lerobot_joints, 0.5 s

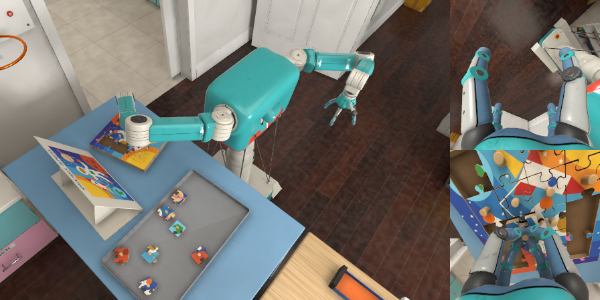R joints 97 136 100 98 -102 -68 -74, -359 -417 58, -2 0 -100, -73 -68 1, 7, tips 0 -10 123, 10 0 123, 0 11 123, -10 0 123. L joints 81 59 -43 122 -75 110 -7, 368 205 211, 0 0 -100, 0 -100 0, 126, tips 0 73 123, 73 0 123, 0 -73 123, -73 0 123. Torso joints 327. Base. Camera 557 -904 1277, -34 46 -82, 76 65 5
{"right_j1.pos": 96.7, "right_j2.pos": 135.6, "right_j3.pos": 100.1, "right_j4.pos": 97.8, "right_j5.pos": -101.8, "right_j6.pos": -67.9, "right_j7.pos": -74.3, "right_grip.pos": 6, "right_thumb_x.pos": 0.0, "right_thumb_y.pos": -9.7, "right_thumb_z.pos": 122.6, "right_index_x.pos": 10.2, "right_index_y.pos": 0.0, "right_index_z.pos": 122.9, "right_middle_x.pos": 0.0, "right_middle_y.pos": 10.8, "right_middle_z.pos": 123.2, "right_ring_x.pos": -10.3, "right_ring_y.pos": 0.0, "right_ring_z.pos": 123.2, "left_j1.pos": 80.9, "left_j2.pos": 58.8, "left_j3.pos": -43.0, "left_j4.pos": 121.9, "left_j5.pos": -74.8, "left_j6.pos": 110.4, "left_j7.pos": -7.1, "left_grip.pos": 100, "left_thumb_x.pos": 0.0, "left_thumb_y.pos": 72.7, "left_thumb_z.pos": 123.1, "left_index_x.pos": 72.8, "left_index_y.pos": 0.0, "left_index_z.pos": 123.1, "left_middle_x.pos": 0.0, "left_middle_y.pos": -72.8, "left_middle_z.pos": 123.1, "left_ring_x.pos": -72.8, "left_ring_y.pos": 0.0, "left_ring_z.pos": 123.1, "t1.pos": 327.4, "forward.pos": 0.0, "left.pos": 0.0, "turn_left.pos": 0.0}

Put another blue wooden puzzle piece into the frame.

{"right_j1.pos": 98.4, "right_j2.pos": 136.7, "right_j3.pos": 100.8, "right_j4.pos": 97.3, "right_j5.pos": -100.7, "right_j6.pos": -65.7, "right_j7.pos": -74.6, "right_grip.pos": 0, "right_thumb_x.pos": 0.0, "right_thumb_y.pos": -2.0, "right_thumb_z.pos": 118.7, "right_index_x.pos": -0.7, "right_index_y.pos": 0.0, "right_index_z.pos": 117.0, "right_middle_x.pos": 0.0, "right_middle_y.pos": -1.2, "right_middle_z.pos": 117.1, "right_ring_x.pos": 2.5, "right_ring_y.pos": 0.0, "right_ring_z.pos": 116.4, "left_j1.pos": 80.9, "left_j2.pos": 58.7, "left_j3.pos": -43.0, "left_j4.pos": 121.9, "left_j5.pos": -74.9, "left_j6.pos": 110.4, "left_j7.pos": -7.1, "left_grip.pos": 100, "left_thumb_x.pos": 0.0, "left_thumb_y.pos": 72.7, "left_thumb_z.pos": 123.1, "left_index_x.pos": 72.8, "left_index_y.pos": 0.0, "left_index_z.pos": 123.1, "left_middle_x.pos": 0.0, "left_middle_y.pos": -72.8, "left_middle_z.pos": 123.1, "left_ring_x.pos": -72.8, "left_ring_y.pos": 0.0, "left_ring_z.pos": 123.1, "t1.pos": 327.4, "forward.pos": -0.2, "left.pos": 0.0, "turn_left.pos": 0.0}
